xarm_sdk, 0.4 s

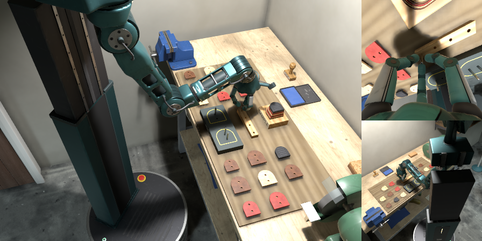R 386 330 914, -1 -1 -100, -34 -94 1, 16, tips 0 -15 152, 15 8 152, -14 8 152. Base. Camera 550 -613 1870, -28 60 -75, 91 41 -1
arm.set_servo_cartesian([385.9, 330.2, 913.7, 179.4, 0.2, -19.6])
arm.set_gripper_position(91)
arm.move_thumb(0.0, -15.4, 152.4)
arm.move_index(14.6, 8.4, 152.1)
arm.move_middle(-14.3, 8.2, 152.2)
base.move(0.0, 0.0, 0.0)

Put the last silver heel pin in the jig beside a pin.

arm.set_servo_cartesian([386.0, 330.3, 904.6, 179.8, 0.0, -19.6])
arm.set_gripper_position(26)
arm.move_thumb(0.0, -10.4, 152.4)
arm.move_index(9.6, 5.9, 152.1)
arm.move_middle(-8.9, 5.5, 152.2)
base.move(-0.1, 0.0, 0.0)
